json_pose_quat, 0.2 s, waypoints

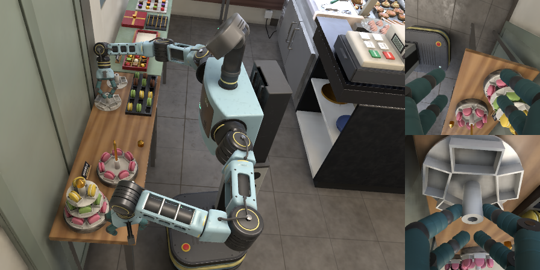R 500 -431 59, -3 53 -85, -100 -6 0, 18, tips 19 -17 131, 19 17 131, -19 9 129, -19 -11 129. L 411 372 241, 2 -20 -98, 99 11 0, 63, tips 19 40 131, 19 -40 131, -19 -40 131, -19 40 131. Base. Camera 378 896 1203, -19 -66 -73, -98 16 11
{"right": {"position": [0.500, -0.431, 0.059], "rotation": [0.190, -0.698, 0.660, 0.203], "gripper": 0.018, "thumb": [0.019, -0.017, 0.131], "index": [0.019, 0.017, 0.131], "middle": [-0.019, 0.009, 0.129], "ring": [-0.019, -0.011, 0.129]}, "left": {"position": [0.411, 0.372, 0.241], "rotation": [0.077, 0.662, 0.742, -0.068], "gripper": 0.063, "thumb": [0.019, 0.040, 0.131], "index": [0.019, -0.040, 0.131], "middle": [-0.019, -0.040, 0.131], "ring": [-0.019, 0.040, 0.131]}, "base": [0.000, 0.000, 0.000]}

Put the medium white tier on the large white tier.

{"right": {"position": [0.500, -0.429, 0.076], "gripper": 0.002, "thumb": [0.019, -0.005, 0.126], "index": [0.019, -0.003, 0.123], "middle": [-0.019, -0.002, 0.123], "ring": [-0.019, 0.000, 0.124]}}
